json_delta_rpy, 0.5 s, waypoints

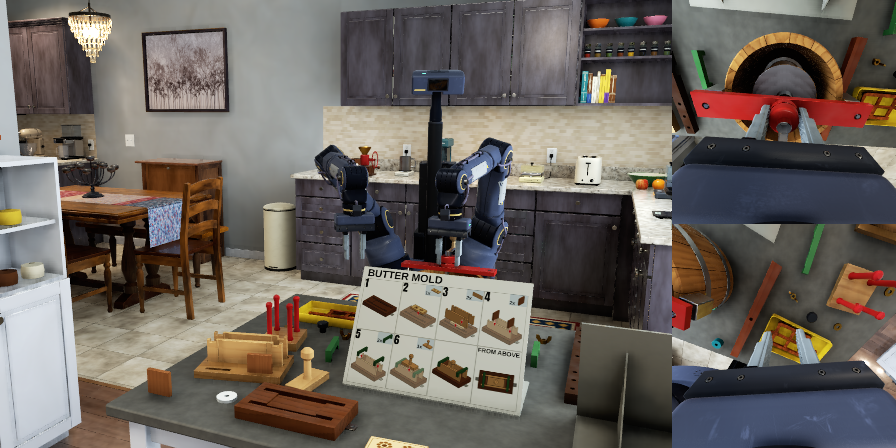R 553 -161 250, 0 1 -100, 40 -92 -1, 34. L 551 108 249, 0 0 -100, -16 -99 0, 40. Base. Camera 2261 248 669, -95 -26 -18, -26 97 0

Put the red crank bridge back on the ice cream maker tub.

{"right": {"position": {"x": 0.0, "y": -0.1, "z": 0.0}}, "left": {"position": {"x": 0.0, "y": -0.2, "z": -10.3}, "grip": 0.22}, "base": {"forward": 0.1, "left": 0.0, "turn_left": 0.0}}
